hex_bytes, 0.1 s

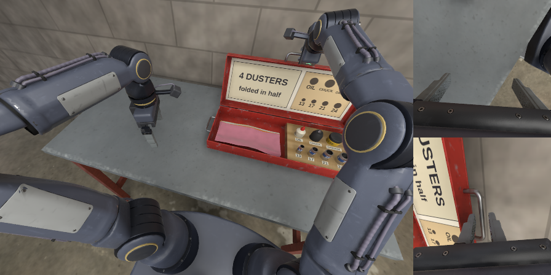R 359 282 614, 23 62 75, 17 -79 59, 23. L -167 408 349, 0 100 0, 6 0 -100, 110. Base. Camera 591, 0 79 61, 100 0 0

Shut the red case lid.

80080283A800800800CAD800800800800800800000800800800
